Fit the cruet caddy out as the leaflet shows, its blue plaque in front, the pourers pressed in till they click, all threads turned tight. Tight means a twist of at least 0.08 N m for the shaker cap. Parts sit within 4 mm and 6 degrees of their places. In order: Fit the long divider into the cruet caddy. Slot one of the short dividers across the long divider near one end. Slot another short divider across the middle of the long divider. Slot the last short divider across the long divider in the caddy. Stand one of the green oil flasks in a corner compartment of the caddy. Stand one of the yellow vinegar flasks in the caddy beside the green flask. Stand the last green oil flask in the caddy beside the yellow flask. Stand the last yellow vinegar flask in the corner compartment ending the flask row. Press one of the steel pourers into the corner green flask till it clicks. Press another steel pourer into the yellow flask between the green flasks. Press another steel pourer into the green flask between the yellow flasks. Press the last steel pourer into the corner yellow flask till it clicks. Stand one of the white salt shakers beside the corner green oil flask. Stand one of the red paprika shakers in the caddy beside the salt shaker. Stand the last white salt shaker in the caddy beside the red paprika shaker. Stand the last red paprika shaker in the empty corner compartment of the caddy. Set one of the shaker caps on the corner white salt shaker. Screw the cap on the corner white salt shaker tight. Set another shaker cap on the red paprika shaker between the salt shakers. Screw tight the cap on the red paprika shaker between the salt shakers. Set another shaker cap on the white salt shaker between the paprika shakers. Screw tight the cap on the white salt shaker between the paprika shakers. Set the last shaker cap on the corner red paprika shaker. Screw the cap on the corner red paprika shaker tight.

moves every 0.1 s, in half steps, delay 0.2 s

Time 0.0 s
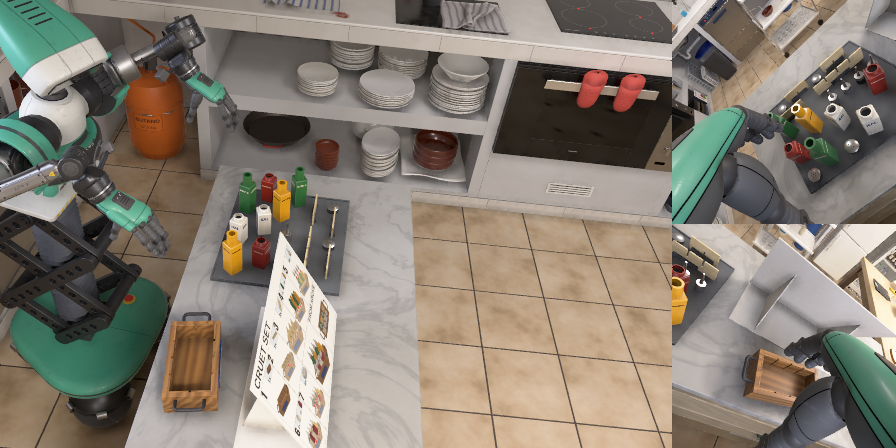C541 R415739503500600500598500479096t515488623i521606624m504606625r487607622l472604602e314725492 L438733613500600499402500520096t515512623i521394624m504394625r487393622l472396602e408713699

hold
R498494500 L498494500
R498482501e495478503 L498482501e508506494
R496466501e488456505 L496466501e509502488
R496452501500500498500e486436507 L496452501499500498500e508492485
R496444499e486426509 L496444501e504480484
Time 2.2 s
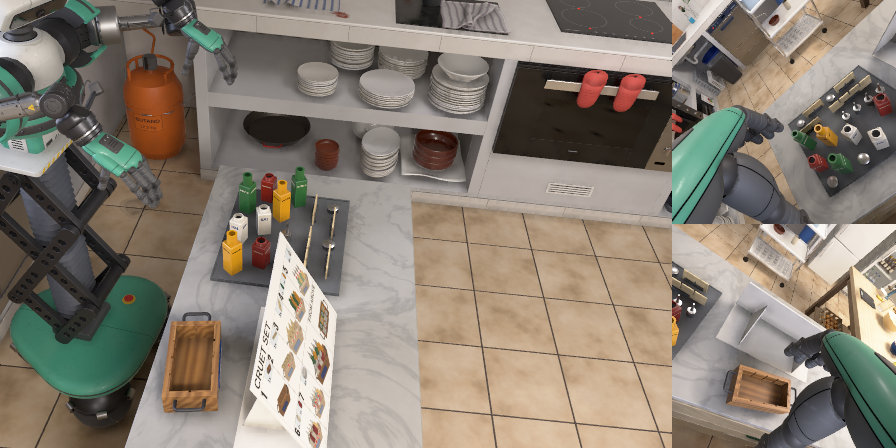C541 R414705503500600500598500479096t515488623i521606624m504606625r487607622l472604602e308676497 L438699613500600499402500520096t515512623i521394624m504394625r487393622l472396602e408696690

hold
hold
B502496500
B505487499
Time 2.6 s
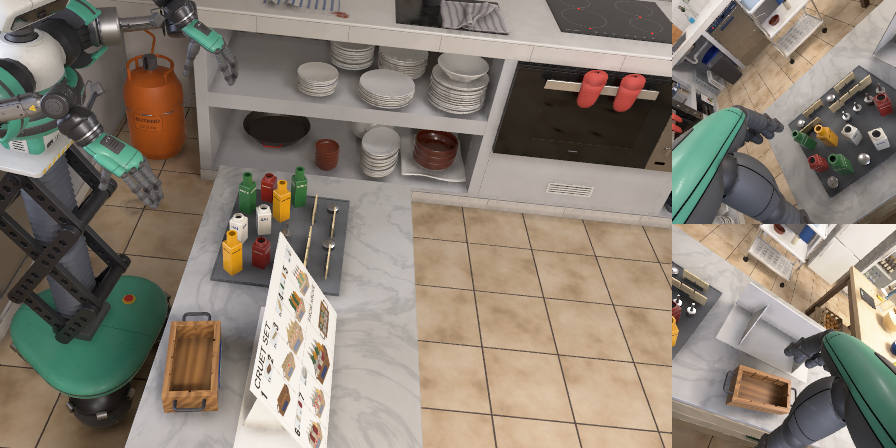C541 R415705503500600500598500479096t515488623i521606624m504606625r487607622l472604602e308677497 L438698613500600499402500520096t515512623i521394624m504394625r487393622l472396602e408697690

B509475497
B514463496
B518453495
B521445494
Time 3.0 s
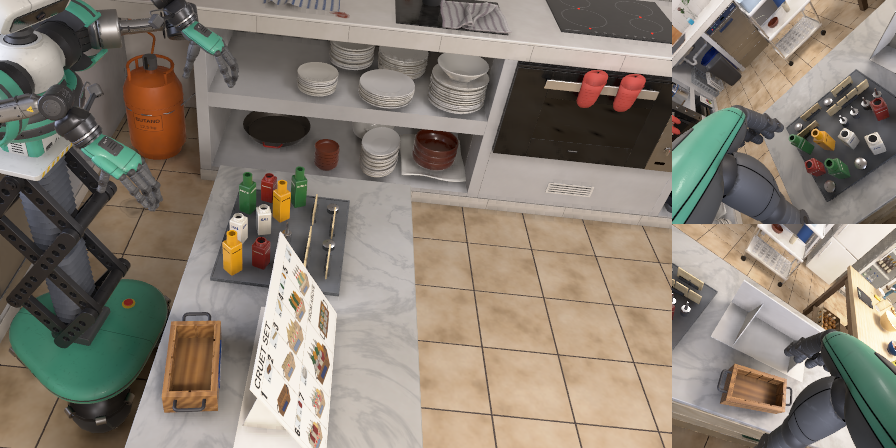C541 R415704498500600499598500479096t515488623i521606624m504606625r487607622l472604602e309677492 L439698608500600499402500520096t515512623i521394624m504394625r487393622l472396602e409697684

B522439493
B524435493
B525433493
B525434492
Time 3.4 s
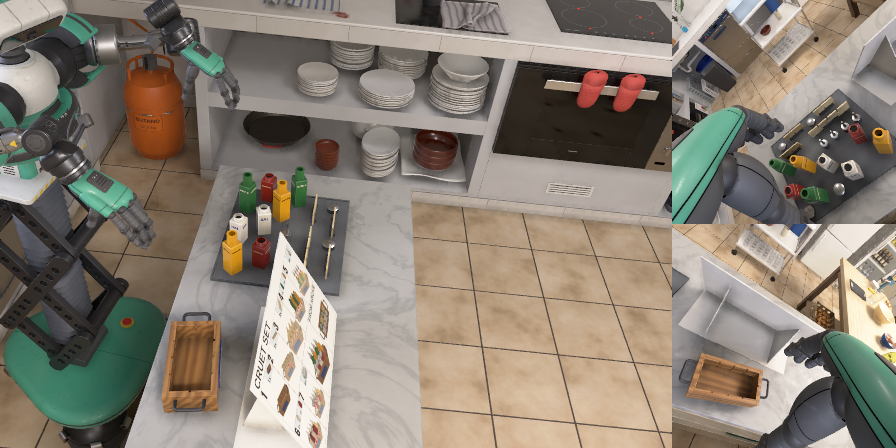C541 R417705471500600500597500477096t515488623i521606624m504606625r487607622l472604602e310677470 L443698580500600499402500522096t515512623i521394624m504394625r487393622l472396602e414697661

B524437493
B522442494
B519449495
B515459495
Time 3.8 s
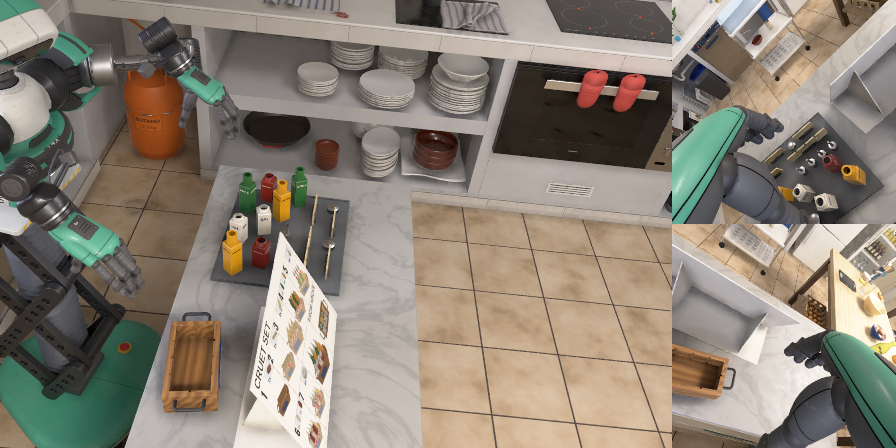C541 R418705441500600500597500475096t515488623i521606624m504606625r487607622l472604602e312677443 L446698550500600500403500524096t515512623i521394624m504394625r487393622l472396602e419697631

B511470496
B507482498
B504492499
B508494497
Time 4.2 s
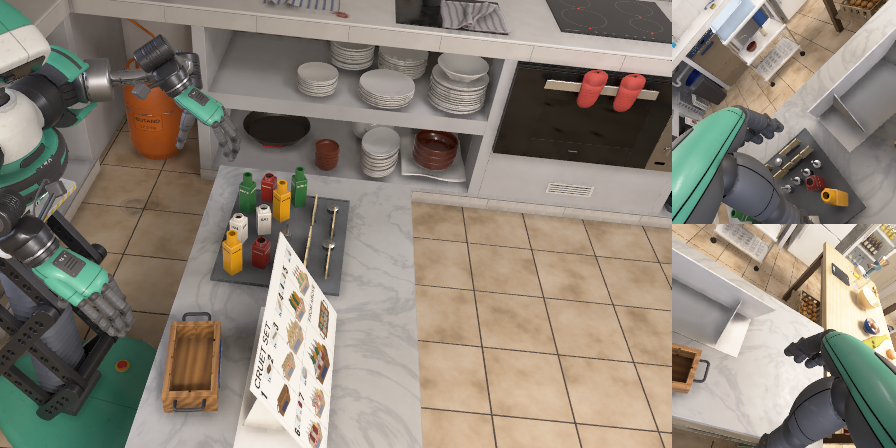C541 R419705423500600501597500474096t515488623i521606624m504606625r487607622l472604602e312677425 L448698532500600500403500525096t515512623i521394624m504394625r487393622l472396602e422697612

B516488492
B525479488
B531474485
B535470483
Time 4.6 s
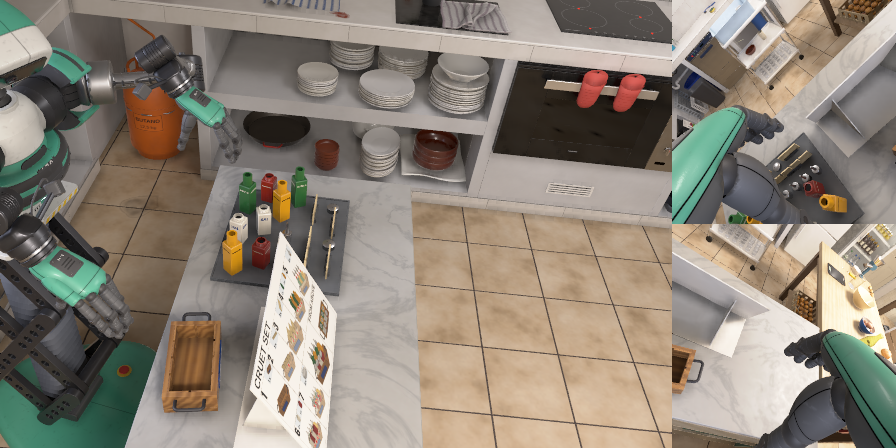C541 R419703421500600499596499473096t515488623i521606624m504606625r487607622l472604602e313677420 L450698529500600498404501526096t515512623i521394624m504394625r487393622l472396602e425697606

B536470482
B533472484
B528477486
B520483490
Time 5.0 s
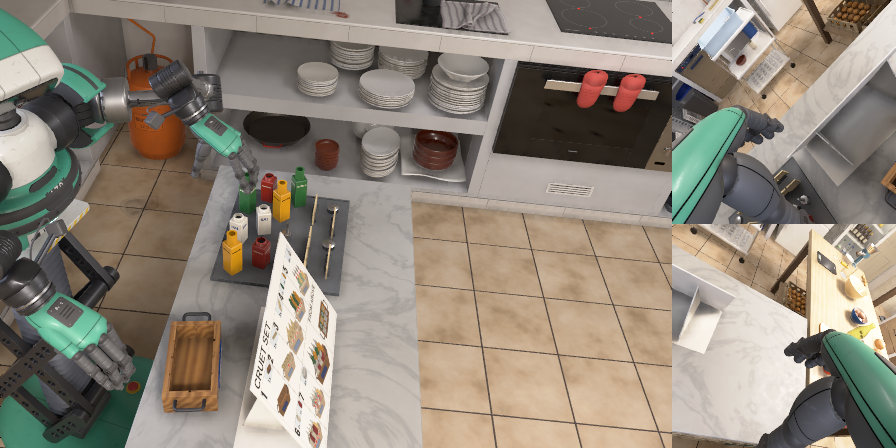C541 R425705398500600501595500468096t515488623i521606624m504606625r487607622l472604602e318677407 L461699505500600500405500531096t515512623i521394624m504394625r487393622l472396602e438697588

B511491494
hold
hold
hold
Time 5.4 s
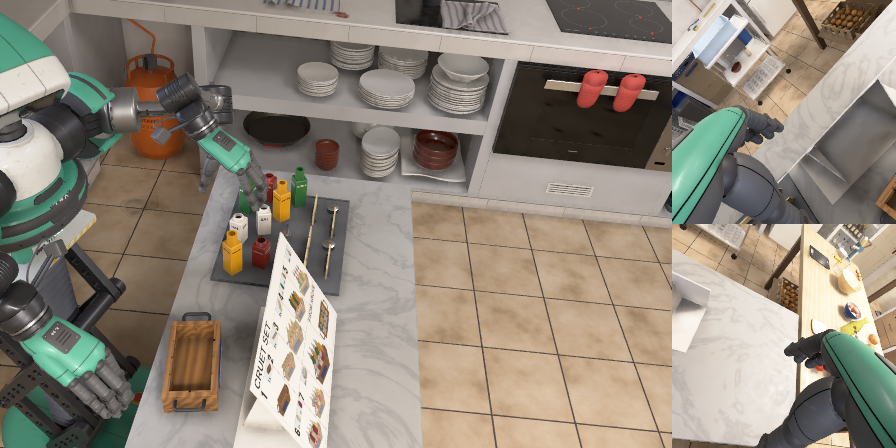C541 R427705389500600501594501466096t515488623i521606624m504606625r487607622l472604602e320677398 L465699494499600500406500533096t515512623i521394624m504394625r487393622l472396602e445697575

hold
hold
hold
hold
